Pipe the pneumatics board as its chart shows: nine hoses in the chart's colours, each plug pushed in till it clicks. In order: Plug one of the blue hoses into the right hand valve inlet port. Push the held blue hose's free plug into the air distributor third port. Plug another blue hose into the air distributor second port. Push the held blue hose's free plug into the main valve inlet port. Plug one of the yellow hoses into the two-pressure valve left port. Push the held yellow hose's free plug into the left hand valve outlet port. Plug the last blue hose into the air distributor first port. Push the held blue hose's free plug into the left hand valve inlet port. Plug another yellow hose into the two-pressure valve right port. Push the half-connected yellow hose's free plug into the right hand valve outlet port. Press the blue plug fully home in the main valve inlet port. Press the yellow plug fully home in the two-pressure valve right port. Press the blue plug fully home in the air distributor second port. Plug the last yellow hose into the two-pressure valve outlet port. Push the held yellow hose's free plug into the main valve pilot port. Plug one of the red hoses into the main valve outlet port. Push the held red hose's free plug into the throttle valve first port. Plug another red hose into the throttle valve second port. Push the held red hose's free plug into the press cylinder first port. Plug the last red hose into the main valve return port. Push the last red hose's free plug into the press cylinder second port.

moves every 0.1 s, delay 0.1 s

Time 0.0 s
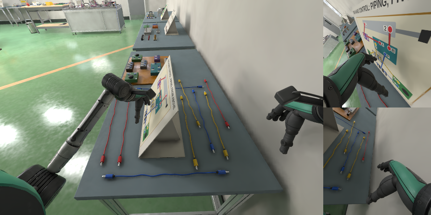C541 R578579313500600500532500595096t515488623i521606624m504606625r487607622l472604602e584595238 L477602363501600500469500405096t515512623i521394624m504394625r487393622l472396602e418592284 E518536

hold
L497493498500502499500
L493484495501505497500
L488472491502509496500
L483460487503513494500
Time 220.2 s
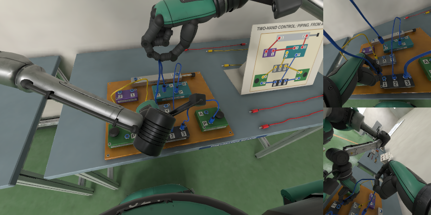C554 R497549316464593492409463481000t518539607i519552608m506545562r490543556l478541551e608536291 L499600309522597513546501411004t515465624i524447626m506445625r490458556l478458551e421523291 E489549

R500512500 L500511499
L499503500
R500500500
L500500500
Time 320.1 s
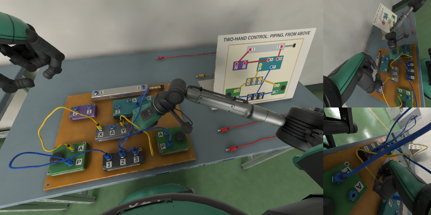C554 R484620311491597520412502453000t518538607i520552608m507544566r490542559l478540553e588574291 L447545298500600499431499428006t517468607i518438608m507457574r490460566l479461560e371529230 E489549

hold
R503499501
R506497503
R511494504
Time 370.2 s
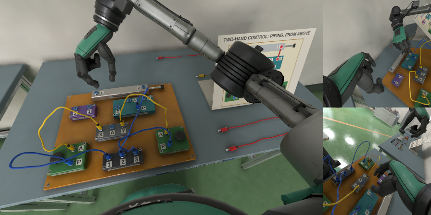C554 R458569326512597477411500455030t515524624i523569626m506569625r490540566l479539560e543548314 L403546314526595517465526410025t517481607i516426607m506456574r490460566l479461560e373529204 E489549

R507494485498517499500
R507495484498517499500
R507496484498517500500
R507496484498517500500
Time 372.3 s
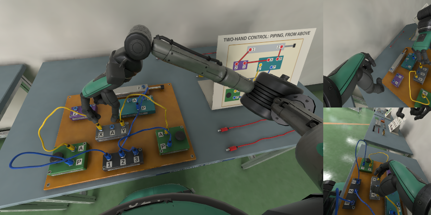C554 R461585301499596471400500506032t515523624i523570626m506570625r490540566l479539560e567564307 L403546314526595517465526410025t517481607i516426607m506456574r490460566l479461560e373529204 E489549

R513528487
R513525488
R511520490
R507514492
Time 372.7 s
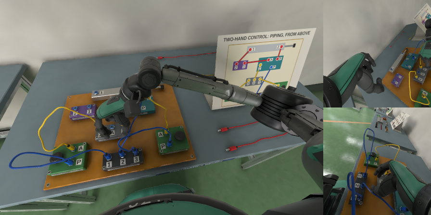C554 R466598296498596472400500506032t515523624i523570626m506570625r490540566l479539560e574569302 L403546314526595517465526410025t517481607i516426607m506456574r490460566l479461560e373529204 E489549

R504507496
R501502499
hold
hold
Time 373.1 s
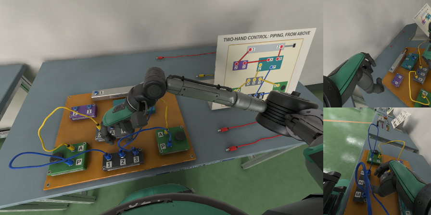C554 R468602294498596472400500506032t515523624i523570626m506570625r490540566l479539560e576571300 L403546314526595517465526410025t517481607i516426607m506456574r490460566l479461560e373529204 E489549

hold
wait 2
R500500499
R500503497501500499500
R500506493
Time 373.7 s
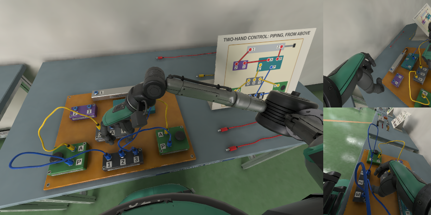C554 R468602294498596472400500506032t515523624i523570626m506570625r490540566l479539560e576571300 L403546314526595517465526410025t517481607i516426607m506456574r490460566l479461560e373529204 E489549

R499510490
R499512489
R499511490
R500509491t500501500
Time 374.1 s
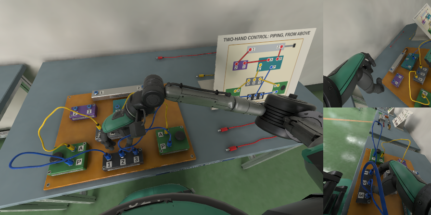C554 R468606290499596473400501506032t515523624i523570626m506570625r490540566l479539560e576572299 L403546314526595517465526410025t517481607i516426607m506456574r490460566l479461560e373529204 E489549

hold
hold
hold
hold
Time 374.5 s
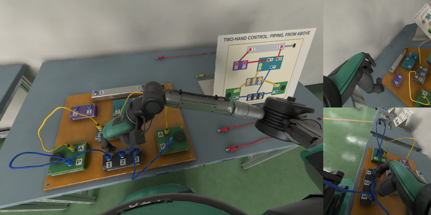C554 R468608288499596472400501506031t515524624i523570626m506570625r490540566l479539560e576574298 L403546314526595517465526410025t517481607i516426607m506456574r490460566l479461560e373529204 E489549

R500500499i500498500m500499500
R501500499t500504500i500494500m500495500
hold
R500500500500501500500t500504500i500494500m500495500
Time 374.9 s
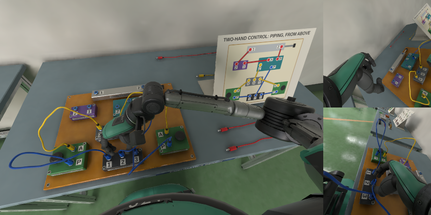C554 R468608288499596472400501506029t515525624i523568626m506569625r490540566l479539560e576574298 L403546314526595517465526410025t517481607i516426607m506456574r490460566l479461560e373529204 E489549

Rt501504500i500494500m500495500
Ri500494500m500495500
Rt501504500i500494499m500495500
Rt500504500i500494499m500495500
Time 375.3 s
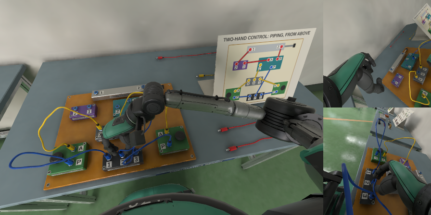C554 R468608288499596472400501507017t515530624i524560626m506562625r490540566l479539560e577574298 L403546314526595517465526410025t517481607i516426607m506456574r490460566l479461560e373529204 E489549

Rt500504500i500494500m500495500
Rt500504500m500495500
Rt500504500i500501500m500495500
Rt500499500m500495500
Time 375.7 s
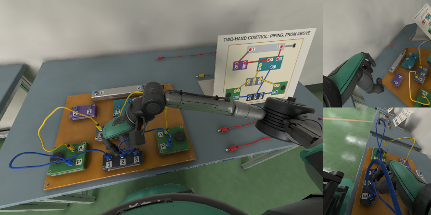C554 R468608288499596472400501507007t515533624i524554626m506556626r490540566l479539560e577574298 L403546314526595517465526410025t517481607i516426607m506456574r490460566l479461560e373529204 E489549

Rt501506498i499495498m500497498l500500499
Rt501509497i499492498m500496497r500500498l500500498
Rt501511497i499492498m499496497r500500497l501500497
R501500499t501508498i499495499
